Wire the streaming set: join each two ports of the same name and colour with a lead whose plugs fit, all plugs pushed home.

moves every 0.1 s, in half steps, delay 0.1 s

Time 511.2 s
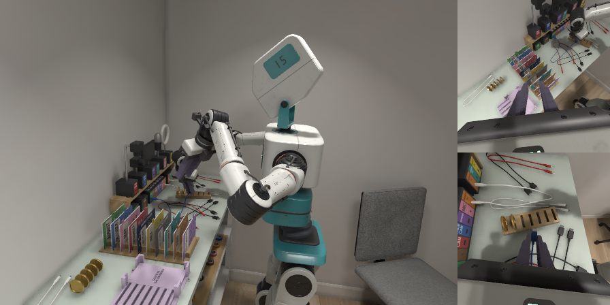C517 R455680644513588547596500473015e508605653 L464604510458582539568500573030e515584421

R467490490490464502500e505480513
R469492487491464501500
R470492483494464499500
R469494480496464500500
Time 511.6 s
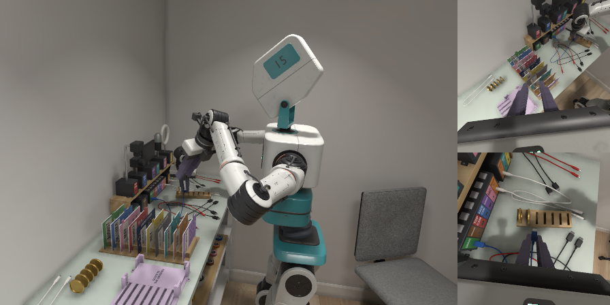C517 R449679642501590543600500497015e509602655 L464604510458582539568500573030e515584421

R470496478497464501500
R473496477497464501500
R473496476499464502500
R473498476502464501500
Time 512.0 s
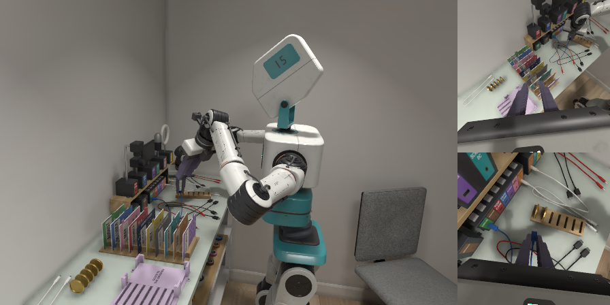C517 R442677637489591540597501525015e509602655 L464604510458582539568500573030e515584421

R477500473502462501500
R477500473504462502500
R479502473505464504500e496490498
R480502472505464504500e496490498
